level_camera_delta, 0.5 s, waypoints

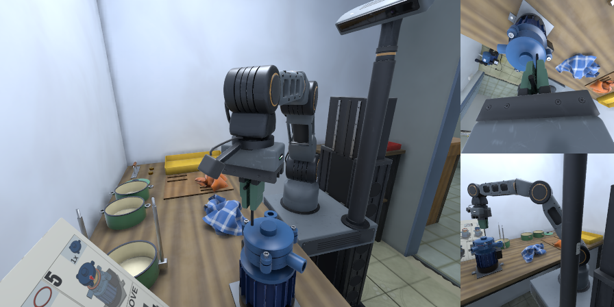R 36 191 333, 0 100 0, -88 0 48, 5. Base. Camera 445, -1 30 95, 100 2 0

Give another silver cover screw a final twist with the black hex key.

R490509533499436500497 B500500500
